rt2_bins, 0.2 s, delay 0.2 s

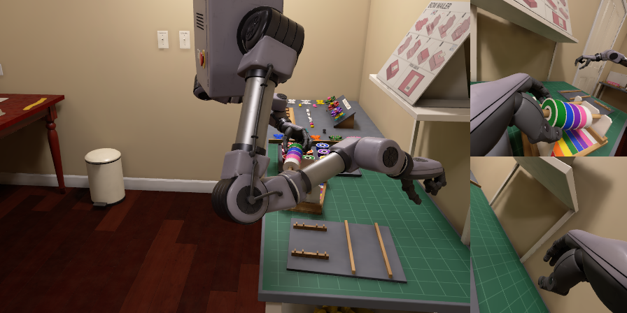R 410 -310 217, 42 0 -91, 88 25 41, 30, tips 15 24 124, 22 69 125, 5 69 126, -11 40 66, -27 38 59. L 299 262 130, -32 -76 -57, -81 53 -26, 55, tips 15 -11 124, 24 -81 125, 5 -82 125, -12 -43 55, -28 -40 51. Base. Camera -234 -1056 670, 20 90 -38, 98 -22 0

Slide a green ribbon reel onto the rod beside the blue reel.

0 128 128 128 128 128 128 177 128 128 128 128 128 128 128 128 128 128 128 128 128 128 128 139 145 131 130 127 128 64 128 133 128 129 123 128 128 123 128 128 129 132 128 129 131 128 128 128
